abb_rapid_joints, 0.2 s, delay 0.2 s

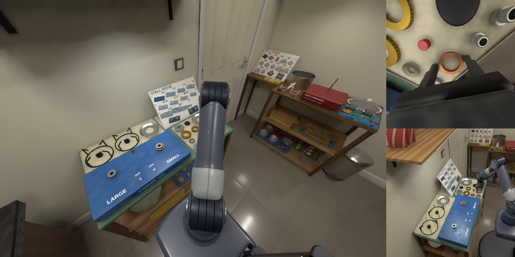R joints 46 53 81 0 46 -15, 399 -356 19, 0 1 -100, -53 -85 0, 68. Torso joints 521. Base. Camera 3 99 729, 54 -46 -71, -64 -76 0
MoveAbsJ [46.5,53.0,81.3,0.1,46.0,-14.6], vmax, fine, tool0;
g_MoveTo 68.4;
Set_torso [520.6];
Set_base [0.0,0.0,0.0];

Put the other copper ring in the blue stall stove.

MoveAbsJ [46.4,53.0,81.4,0.1,45.9,-14.5], vmax, fine, tool0;
g_MoveTo 45.4;
